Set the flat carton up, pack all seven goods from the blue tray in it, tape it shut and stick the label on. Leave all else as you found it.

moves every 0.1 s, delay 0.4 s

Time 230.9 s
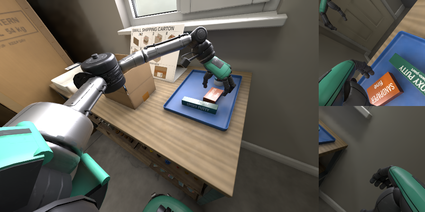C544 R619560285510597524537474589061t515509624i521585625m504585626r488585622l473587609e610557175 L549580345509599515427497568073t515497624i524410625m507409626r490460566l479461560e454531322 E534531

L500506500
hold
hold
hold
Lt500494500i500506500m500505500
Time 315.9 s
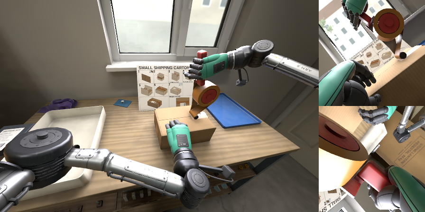C536 R533533362439515578430534438000t523564606i522568626m505529581r491528573l483527580e618532270 L523589320497574567503567426026t515474624i521433625m504433625r488432622l472430609e440558279 E488526

hold
R498506502500501502500
R492506501500503503500 L500505502m500502500
R485507499499505504500 Lm500502501
R478507498499504503500 L499506502
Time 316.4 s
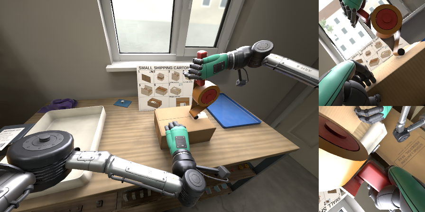C536 R533533362439515578430534438000t523564606i522568626m505529581r491528573l483527580e618532270 L522592322497573568503568427027t515474624i521433625m504432625r488432622l472430609e440560279 E488526

R473508497500502500500 Lm501503501
R470508496501501498500
R469508496501500498500 Lm500504500
R469508496501500499500
R470508496501500499500 Lm500505500
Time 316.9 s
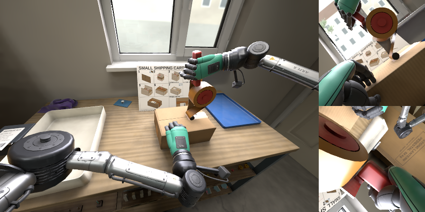C536 R526534361443515581426533441000t523564606i522568626m505529581r491528573l483527580e617531272 L523592322497573568503568427028t515474624i521432625m504431625r488432622l472430609e441560279 E488526

R470508495501500498500
R470508495501500498500 Li500501501
R470508496501500498500 Lm500506500
R469508496501500497500
R469508496501500497500e485487513
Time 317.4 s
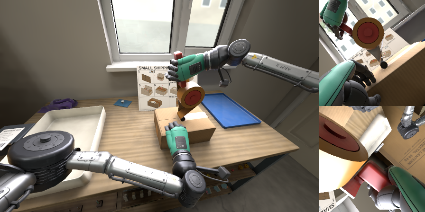C536 R511535358444517581429539442000t523564606i522568626m505529581r491528573l483527580e613529277 L522592322497573568503568427028t515474624i521432625m504431626r488432622l472430609e441560279 E488526

R470509496501500497500 Li501501499
R470508495501500497500 Lm501506499
R470509495501500497500
R470509496501500497500
R471509497501500496500 Lm500506499
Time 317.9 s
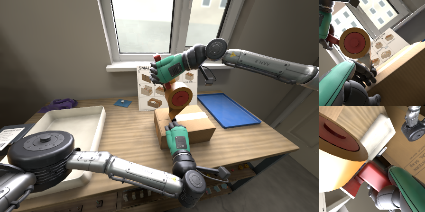C536 R496537354445521581433547443000t523564606i522568626m505529581r491528573l483527580e605523284 L522592322497573568503568427027t515474624i521433626m504432626r488432622l472430609e441560279 E488526

R471509496501501496500e476483509 L500506502i499500500
R471509496501501496500 Le500500502
R471511496502500494500
R472513496502500493500 Lm500507498
R473514497502501492500
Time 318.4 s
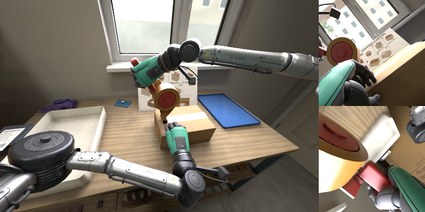C536 R480539351447524581439555444000t523564606i522568626m505529581r491528573l483527580e594515291 L522592322496573568503569427027t515474624i522433625m504432626r488432622l472430609e441560279 E488526

R473514497503500492500
R475513496503500490500m500500495
R477517495503500487500i499488498
R478519495503500486500
R479521495503500486500m501500494
